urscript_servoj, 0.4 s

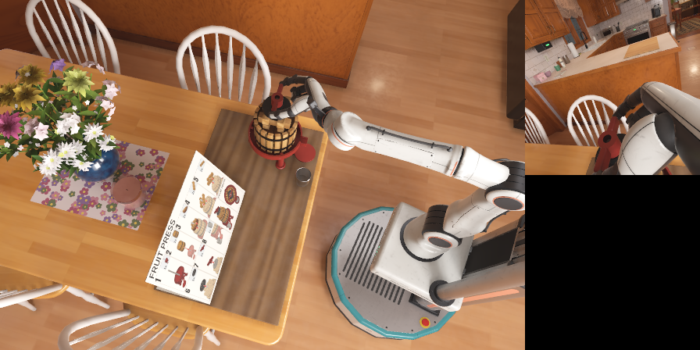R joints -3 -7 107 -70 43 127, 712 -68 1097, 81 15 -57, 18 -98 0, 71, tips 20 4 177, 22 128 178, 9 64 89, -14 61 79, -31 59 72. Torso joints 318. Base. Camera 429 574 2086, 19 -35 -92, -88 -47 0
servoj([-0.0557, -0.1193, 1.8705, -1.2225, 0.7500, 2.2128])
rq_move(123)
set_thumb([0.020, 0.004, 0.177])
set_index([0.022, 0.128, 0.178])
set_middle([0.009, 0.064, 0.089])
set_ring([-0.014, 0.061, 0.079])
set_little([-0.031, 0.059, 0.072])
set_torso([0.318])
set_base([0.000, 0.000, 0.0000])

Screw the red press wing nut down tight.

servoj([-0.0727, -0.1101, 1.8620, -1.2692, 0.8045, 2.2420])
rq_move(116)
set_thumb([0.020, 0.002, 0.176])
set_index([0.022, 0.131, 0.178])
set_ring([-0.015, 0.061, 0.079])
set_little([-0.030, 0.059, 0.073])
set_base([0.000, 0.000, -0.0001])
